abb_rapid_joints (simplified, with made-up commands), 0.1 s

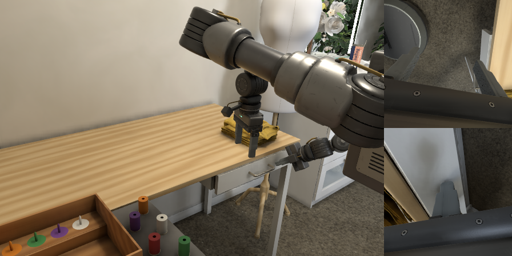R joints 46 38 -88 84 3 -32 -7, 634 -222 715, 75 23 -62, -63 -5 -78, 0. L joints 105 18 -112 108 -69 8 74, 484 134 943, 0 0 -100, 96 -27 0, 91. Torso joints 735. Base. Camera -205 790 1392, 77 -50 -39, -53 -84 4
T_ROB_R: MoveAbsJ [45.8,38.2,-88.1,83.7,3.4,-31.8,-7.1], v10, fine, tool0;
T_ROB_R: g_MoveTo 0.0;
T_ROB_L: MoveAbsJ [105.2,18.0,-112.4,108.5,-68.8,8.4,73.7], v10, fine, tool0;
T_ROB_L: g_MoveTo 90.9;
Set_torso [734.6];
Set_base [0.0,0.0,0.0];

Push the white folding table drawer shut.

T_ROB_R: MoveAbsJ [45.9,37.4,-87.9,82.2,3.0,-31.0,-6.9], v60, fine, tool0;
T_ROB_L: MoveAbsJ [105.1,17.9,-112.4,108.1,-68.8,8.6,73.4], v20, fine, tool0;
Set_base [-0.1,0.0,0.0];
